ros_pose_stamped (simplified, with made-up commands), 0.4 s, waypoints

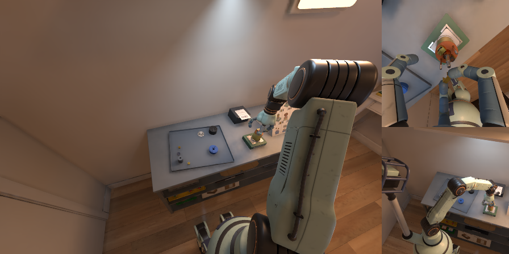R 387 -344 933, -10 2 -99, -97 -22 9, 49, tips 0 -66 145, 15 6 131, -15 4 131. Base. Camera 48 186 1515, 64 -20 -74, -30 -95 0
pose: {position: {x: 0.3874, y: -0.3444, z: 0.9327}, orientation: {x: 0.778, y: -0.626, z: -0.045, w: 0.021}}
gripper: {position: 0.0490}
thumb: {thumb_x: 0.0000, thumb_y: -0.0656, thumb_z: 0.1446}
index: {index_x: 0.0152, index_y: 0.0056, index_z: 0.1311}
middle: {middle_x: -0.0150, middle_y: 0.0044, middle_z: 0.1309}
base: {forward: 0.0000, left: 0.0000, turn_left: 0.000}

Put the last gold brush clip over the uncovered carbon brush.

pose: {position: {x: 0.3918, y: -0.3709, z: 0.9127}, orientation: {x: 0.718, y: -0.693, z: -0.052, w: 0.024}}
gripper: {position: 0.0335}
thumb: {thumb_x: 0.0000, thumb_y: -0.0653, thumb_z: 0.1444}
index: {index_x: 0.0077, index_y: 0.0046, index_z: 0.1271}
middle: {middle_x: -0.0075, middle_y: 0.0039, middle_z: 0.1270}
base: {forward: -0.0005, left: 0.0005, turn_left: 0.000}
